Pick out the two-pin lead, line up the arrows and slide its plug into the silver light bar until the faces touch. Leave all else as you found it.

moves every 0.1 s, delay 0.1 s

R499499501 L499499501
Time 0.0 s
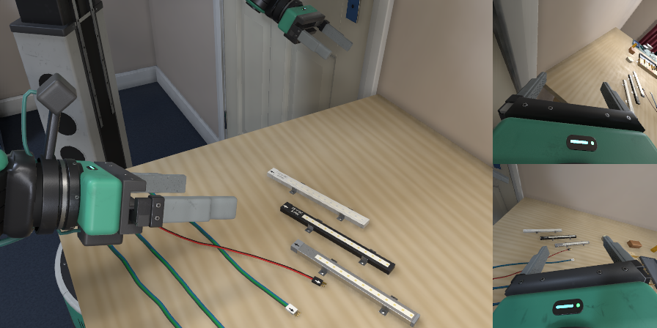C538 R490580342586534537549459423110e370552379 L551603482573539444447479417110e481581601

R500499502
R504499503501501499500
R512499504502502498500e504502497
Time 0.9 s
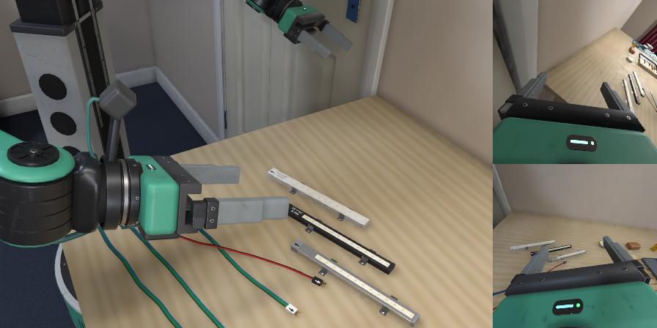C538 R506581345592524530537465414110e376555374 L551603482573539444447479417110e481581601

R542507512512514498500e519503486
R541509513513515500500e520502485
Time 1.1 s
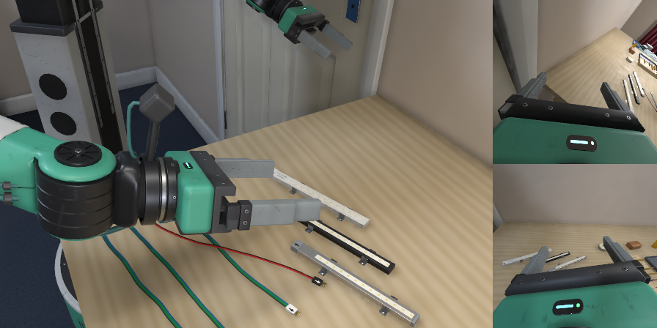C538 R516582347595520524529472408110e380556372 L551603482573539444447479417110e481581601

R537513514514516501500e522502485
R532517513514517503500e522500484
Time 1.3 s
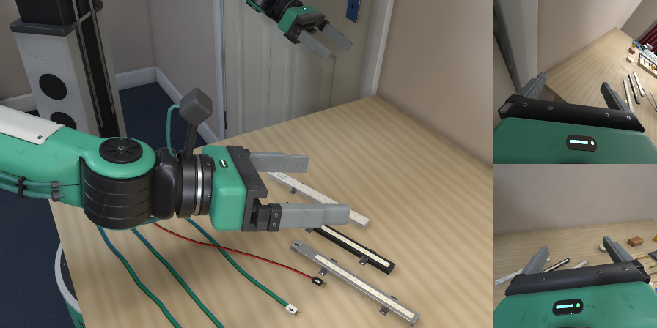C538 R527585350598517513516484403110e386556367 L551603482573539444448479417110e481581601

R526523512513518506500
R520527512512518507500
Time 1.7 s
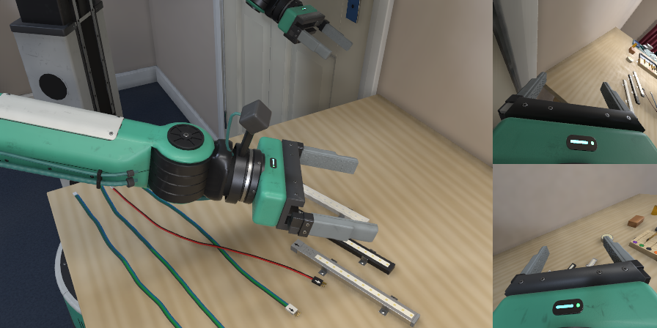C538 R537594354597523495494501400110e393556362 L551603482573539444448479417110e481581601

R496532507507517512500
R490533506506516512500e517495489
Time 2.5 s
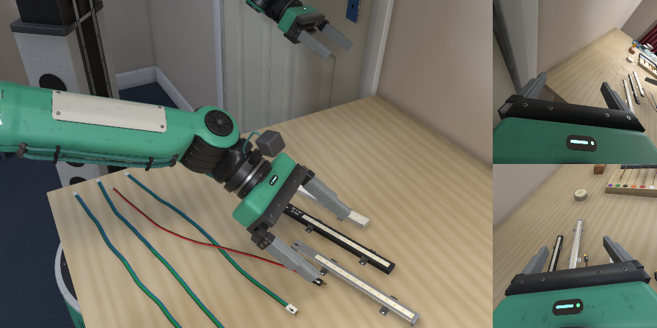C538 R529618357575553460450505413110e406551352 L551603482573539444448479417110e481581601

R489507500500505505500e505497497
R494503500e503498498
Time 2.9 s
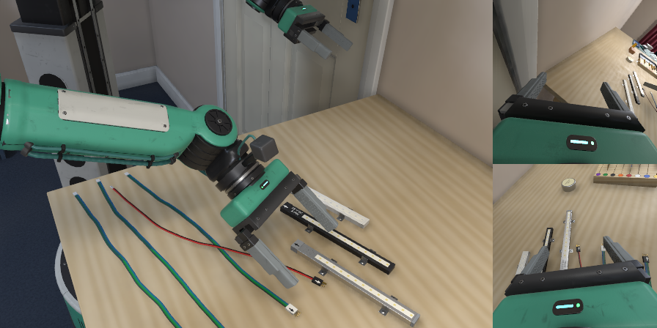C538 R524622357568557454444500417110e408550351 L551603482573539444447479417110e480581601

R499499502500500500500
hold
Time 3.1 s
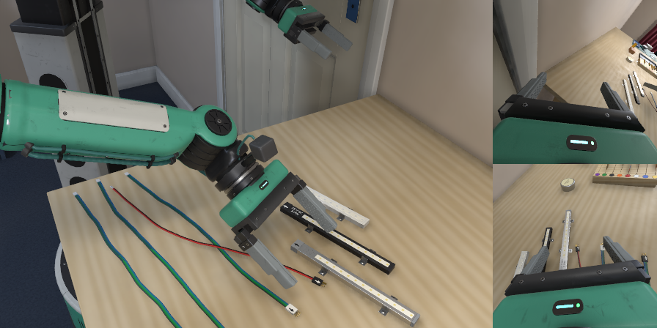C538 R524622357568557454444500417110e409550351 L551603482573539444447479418110e481581601

R500500501500500500462
R501503499
R502507498500500500460
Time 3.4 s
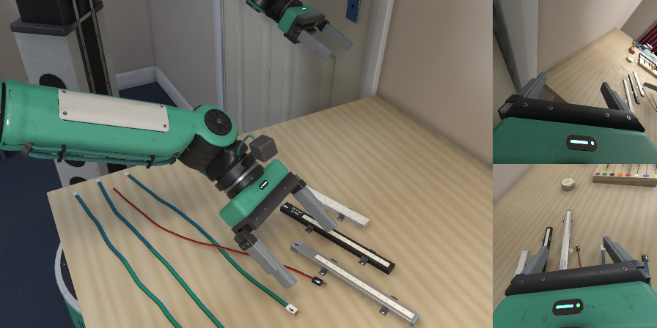C538 R524622357568557454444500417101e409550351 L551603482573539444447479418110e481581601

R503509498500500500460
R503510498500500500460
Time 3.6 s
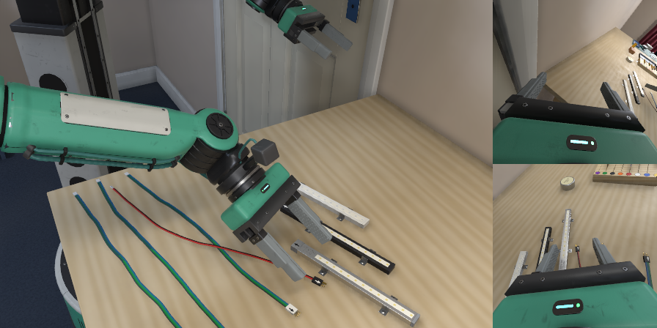C538 R524623356568557454444500417061e409551352 L551603482573539444447479417110e481581601

R502509498500500500475
R502508498500501500493
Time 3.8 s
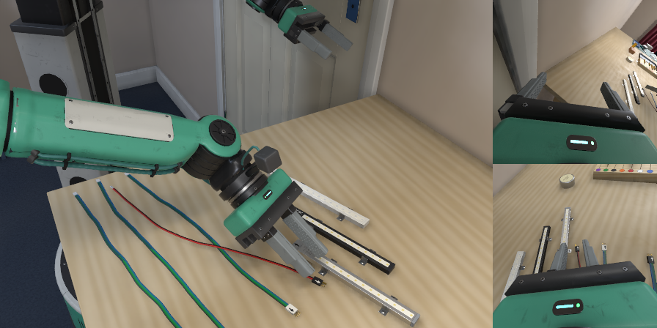C538 R525626356567558454444500417022e409553353 L551603482573539444447479417110e481581601

R502507499
R502507499
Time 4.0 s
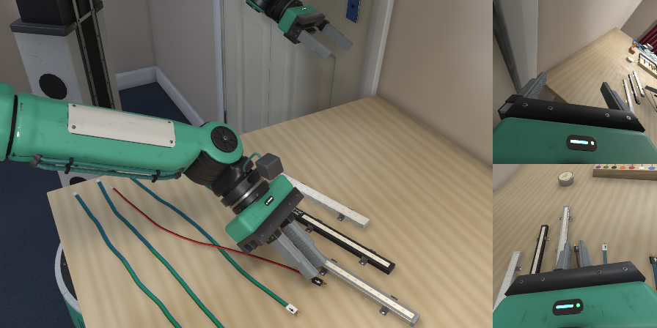C538 R526628355567558454443500418015e410554354 L551603482573539444447479417110e481581601

R501507499
R500506500
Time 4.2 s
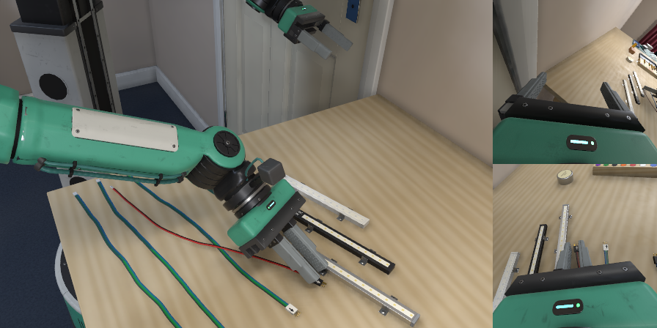C538 R526630355567558453443500418015e410556354 L551603482573539444447479417110e481581601

hold
hold
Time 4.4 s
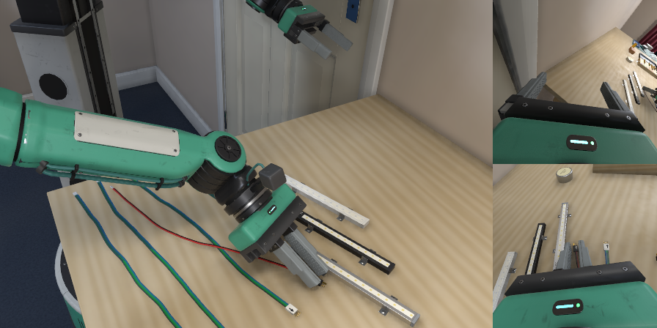C538 R526631354567558453443500418015e411557355 L551603482573539444447479417110e481581601

R500498501500500500485
hold
hold
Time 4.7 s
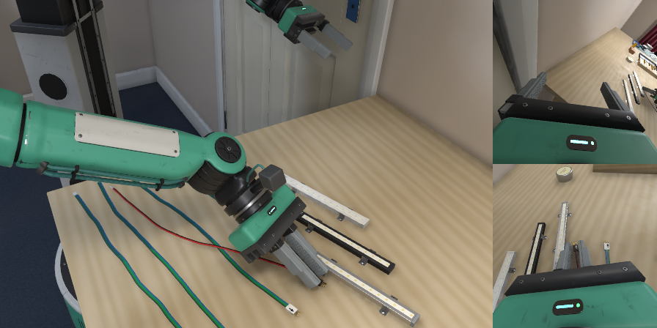C538 R527631354567558453443500418015e411557355 L551603482573539444447479417110e481581601

hold
hold
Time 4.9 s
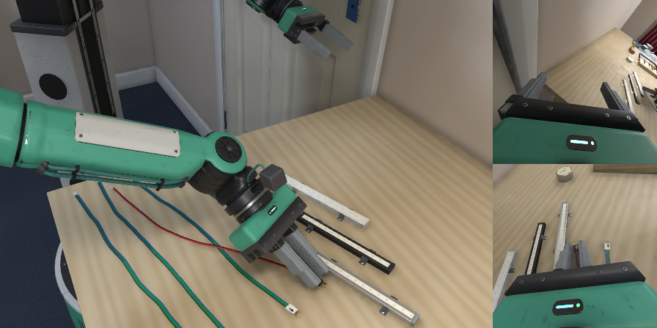C538 R527631354567558453443500418009e411557355 L551603482573539444447479417110e481581601

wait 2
R499494501
R498488502
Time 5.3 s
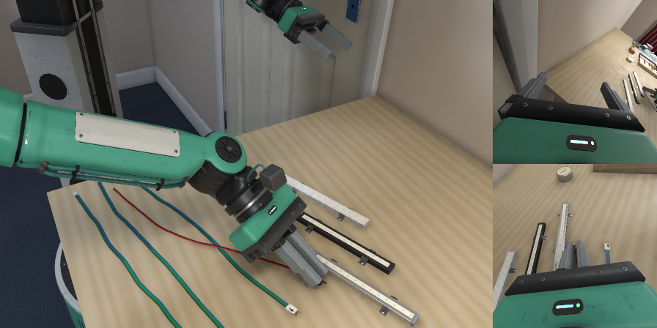C538 R527631354567558453443500418008e411556355 L551603482573539444447479417110e481581601

R498483502
R498482503
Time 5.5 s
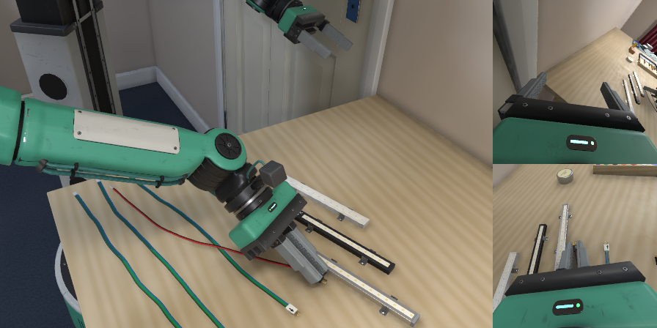C538 R526628355567558453443500418008e410555354 L551603482573539444447479417110e481581601

R499487503
R499494502
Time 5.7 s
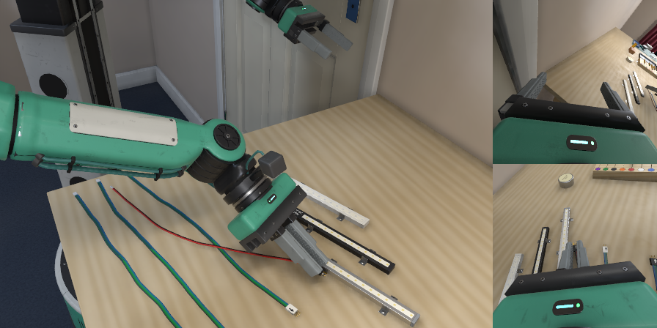C538 R526625355567558453443500418008e410554353 L551603482573539444447479417110e481581601

hold
hold
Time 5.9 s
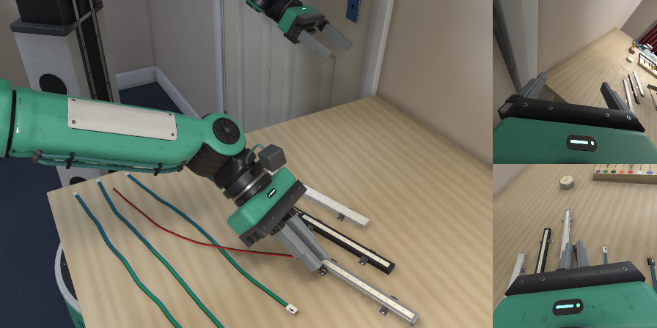C538 R526624355567558453443500418008e410553352 L551603482573539444447479417110e481581601

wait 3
R499498501
hold
R499498501
hold
hold
R495499508500501499500
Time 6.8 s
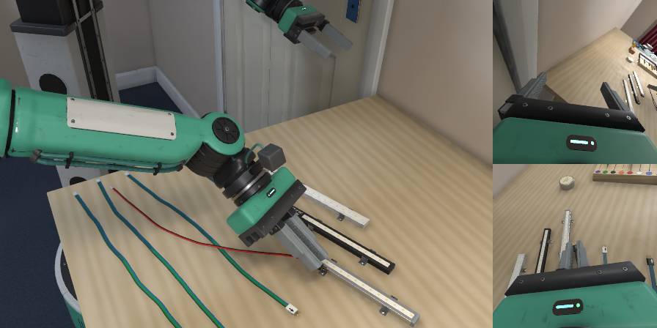C538 R526624355567558453443500418008e410553352 L551603482573539444447479417110e481581601

R490499517500502499500e497505505
R485499526500504500500
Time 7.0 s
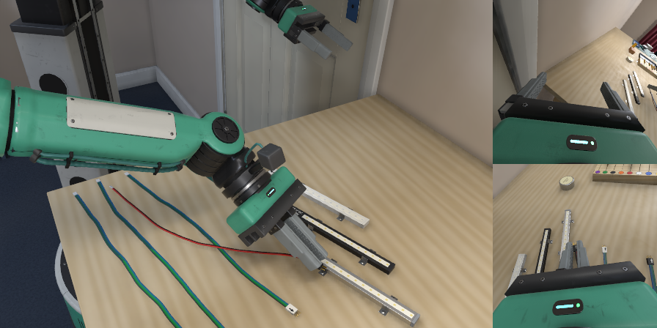C538 R525624356567558453442500418008e409553353 L551603482573539444447479417110e481581601

R483499530500506500500
R483500531500506500500
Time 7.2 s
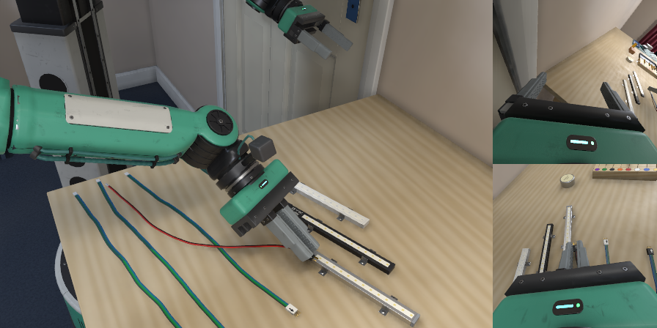C538 R523624361566558452440500420008e408555354 L551603482573539444447479417110e481581601

R484499529500505500500
R486502524500505500500
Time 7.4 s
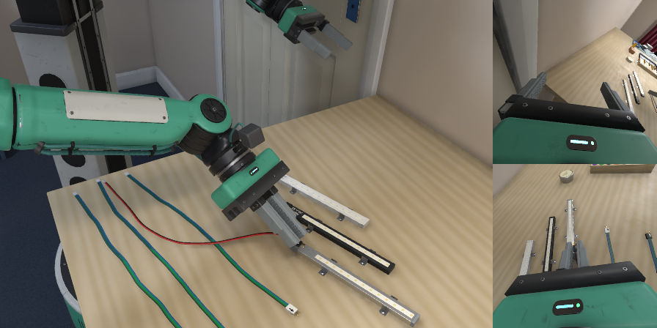C538 R519624368564558449437501422008e406558358 L551603482573539444447479417110e481581601

R490505519500505500500
R496509511
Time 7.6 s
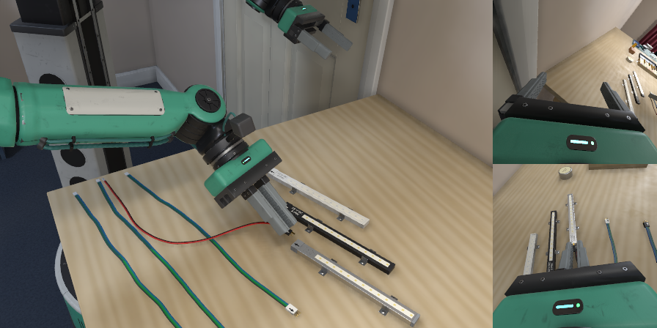C538 R516625373562558447434501425008e404561361 L551603482573539444447479417110e481581601

R501512503e504507505
R503511498e505503501
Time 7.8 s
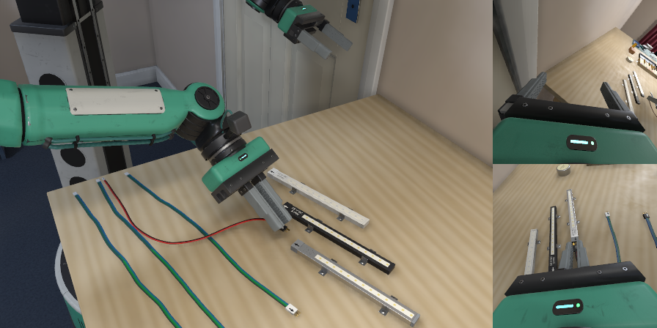C538 R515627376560558445432501426008e404564364 L551603482573539444447479418110e481581601

R503508498
R501504499
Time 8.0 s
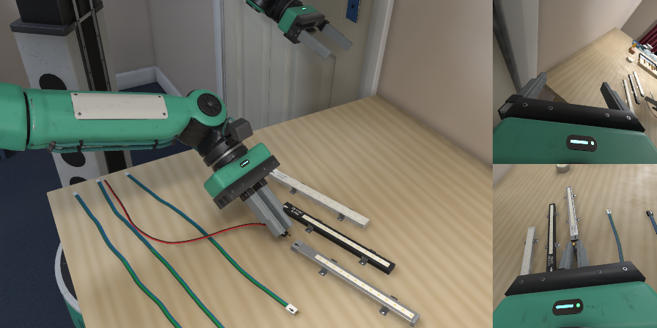C538 R516629375560558445432500426008e405565365 L551603482573539444447479417110e481581601

hold
hold
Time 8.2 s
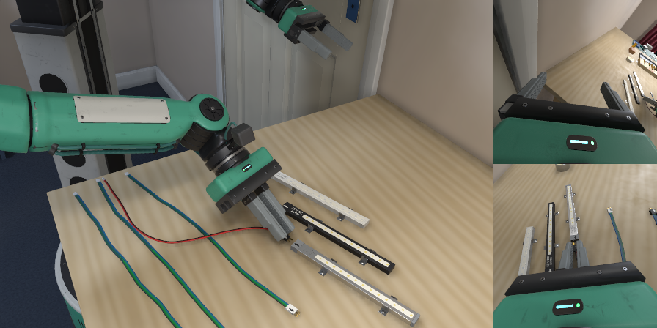C538 R516630375560558445432501426008e406566365 L551603482573539444447479417110e481581601

hold
R500500500
R501501499
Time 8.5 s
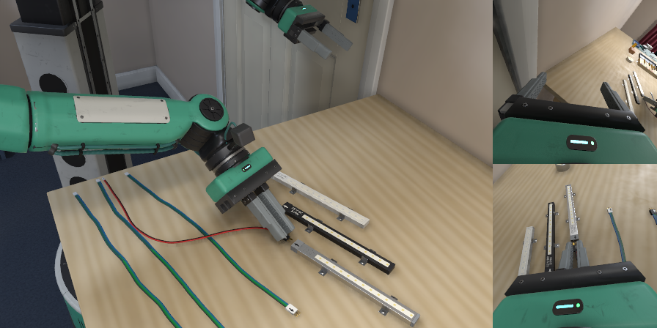C538 R516630375560558445432501426008e406565365 L551603482573539444447479418110e481581601

R501500499
R501499499
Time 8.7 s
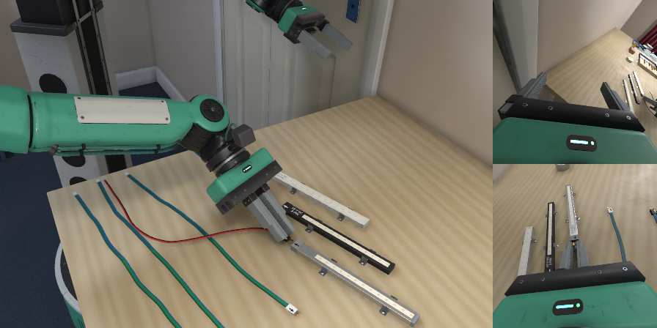C538 R516631374560558445432501426008e406566365 L551603482573539444447479417110e481581601

R501499498
R502499498
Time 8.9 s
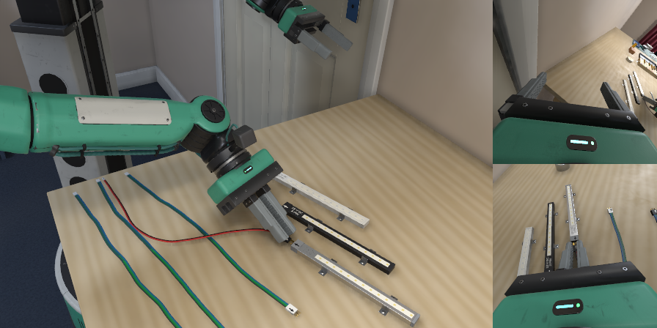C538 R517631374560558445432501426008e406566365 L551603482573539444447479417110e481581601

R502499499
R502499498
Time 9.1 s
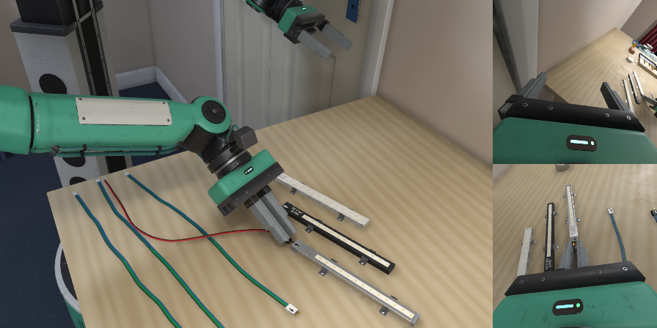C538 R517631374560558445432501426009e406566365 L551603482573539444447479418110e481581601

R502499498499500499500
R503499497
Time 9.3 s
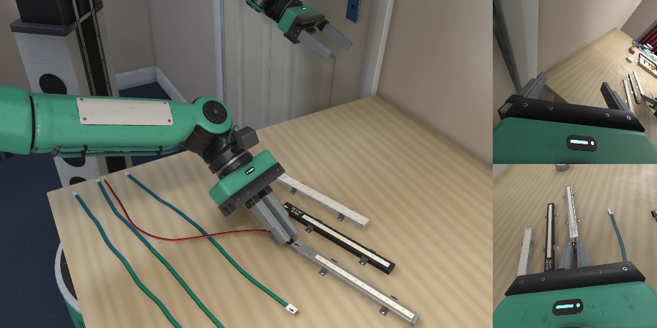C538 R517631373560558445432501426008e406566365 L551603482573539444447479418110e481581601

R503499497
R504499497
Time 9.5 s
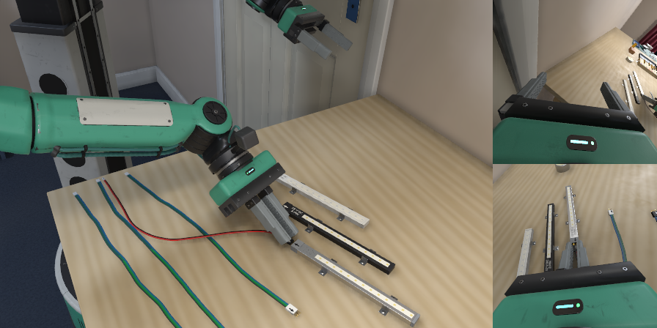C538 R518631373560558445432500426008e407566365 L551603482573539444447479418110e481581601

R503499497
hold
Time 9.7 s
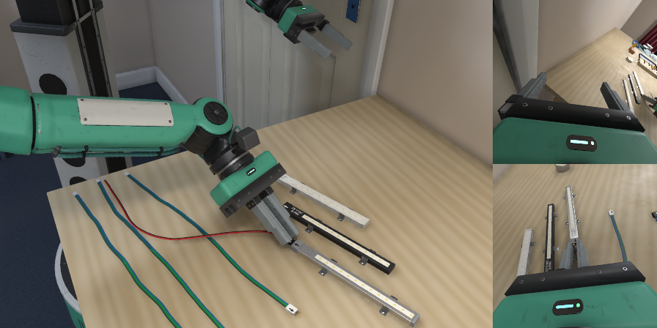C538 R518631373560558445432500426008e407566365 L551603482573539444447479418110e481581601

R500499500
R499499501
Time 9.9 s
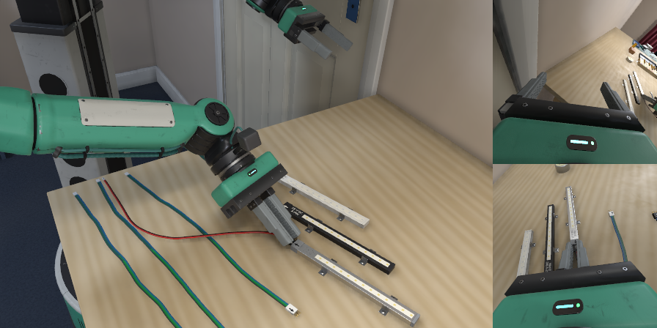C538 R518631373560557445432500426008e407566365 L551603482573539444447479417110e481581601

hold
hold
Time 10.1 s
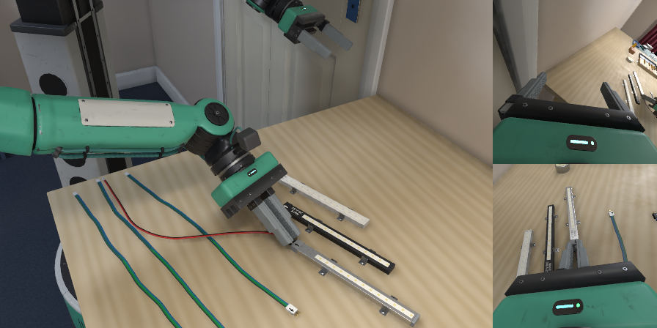C538 R518631373560557445432500426008e407566365 L551603482573539444447479417110e481581601

R499499501501500500510
hold
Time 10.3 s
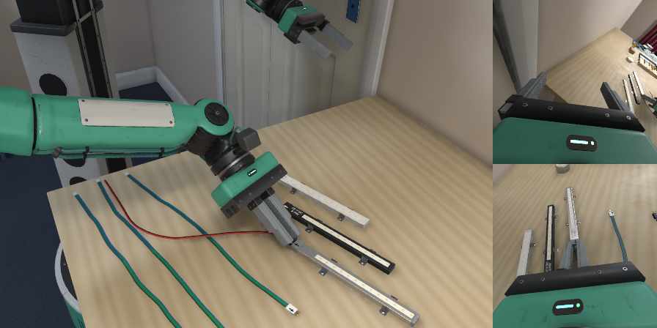C538 R518631373560557445432500426010e407566365 L551603482573539444447479417110e481581601

hold
hold
R498495502499500500508
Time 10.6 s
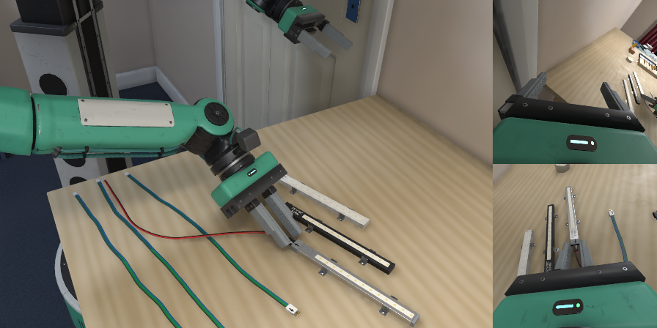C538 R518631373560558445432501426018e407566365 L551603482573539444447479418110e481581601

R496489504
R493481506500500500518
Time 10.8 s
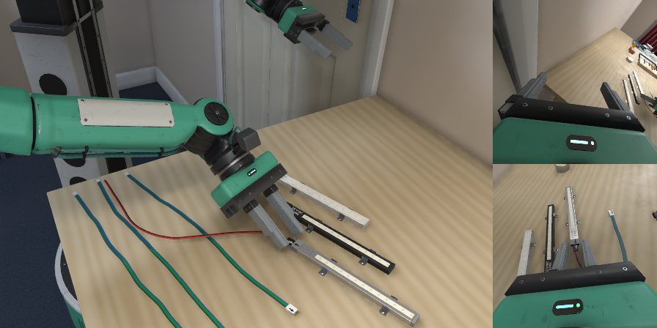C538 R518630373560558445432501426026e407566365 L551603482573539444447479418110e481581601

R490474508e495489492
R489469510500500500521e494488491
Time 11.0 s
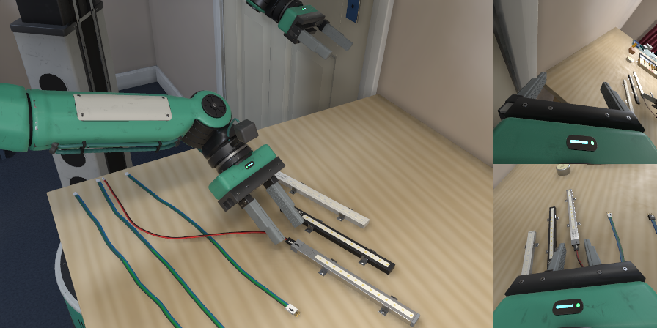C538 R517627374560558445432501426044e405564364 L551603482573539444447479418110e481581601

R488468511e494489491
R489471510500500500515e495490493
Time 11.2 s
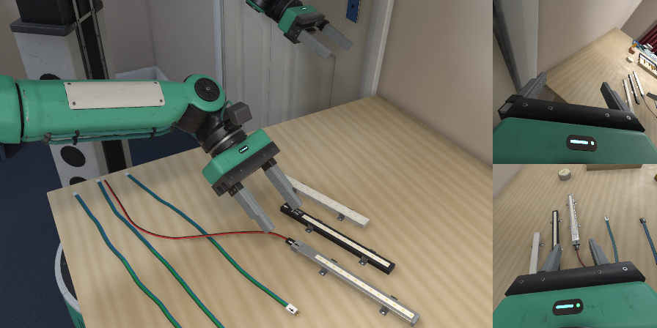C538 R514619376560558445432501426065e403561361 L551603482573539444447479417110e481581601

R491474508e496491494
R494481506e498495497
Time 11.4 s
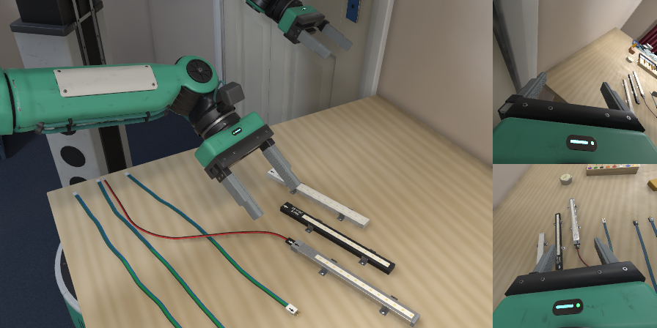C538 R512614378560558445432501426080e403559360 L551603482573539444447479418110e481581601

Re499498499
R499497501
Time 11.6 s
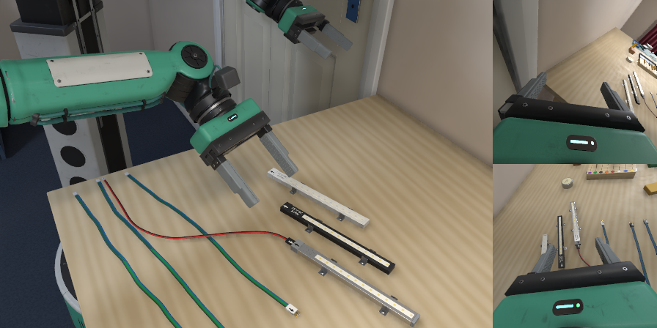C538 R511610379560558445432501426080e402558359 L551603482573539444447479417110e481581601

hold
R499499501
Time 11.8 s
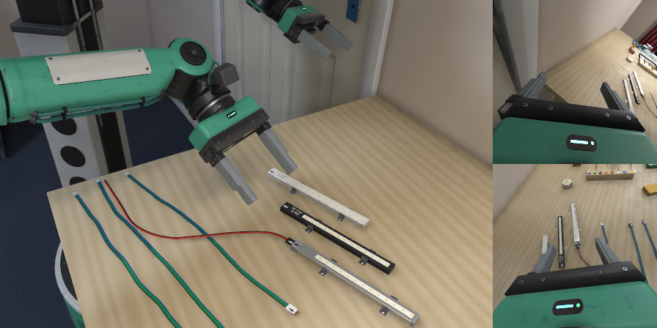C538 R511610379560558445432501426080e402558359 L551603482573539444447479417110e480581601

hold
hold
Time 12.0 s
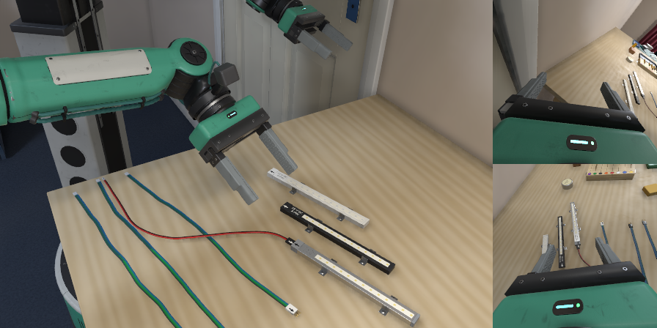C538 R511610379560558445432501426080e402558359 L551603482573539444447479417110e480581601

hold
hold
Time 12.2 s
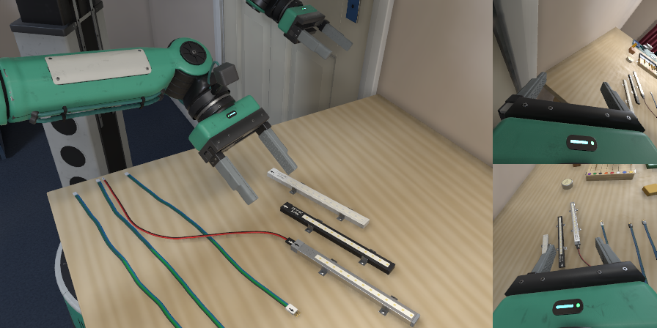C538 R511610379560558445432501426080e402558359 L551603482573539444447479417110e480581601

hold
hold
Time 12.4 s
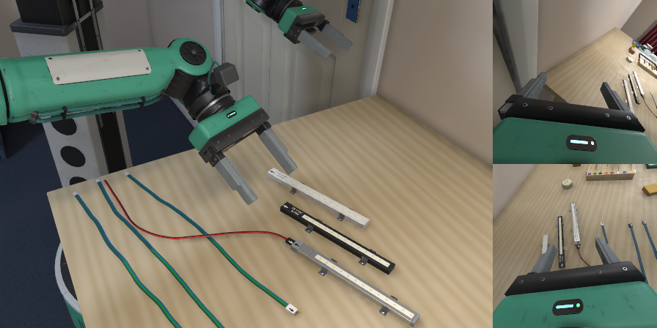C538 R511610379560558445432501426080e402558359 L551603482573539444447479418110e480581601

done
